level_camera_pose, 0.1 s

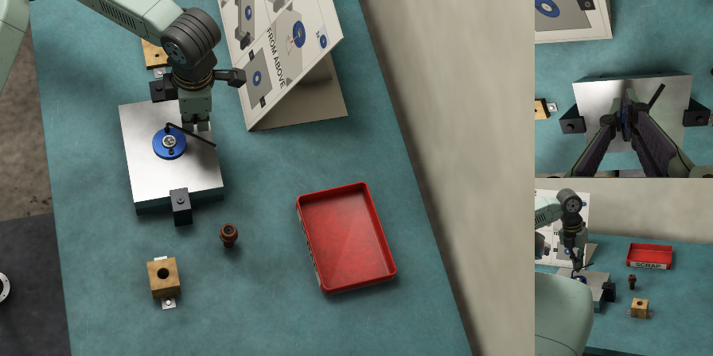R -72 1343 769, -1 100 0, 14 0 -99, 4. Base. Camera 1443, 4 90 44, 100 -4 0
R482836442499600500514500401004 B500500500

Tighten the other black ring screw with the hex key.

R475836430500600500519500402007
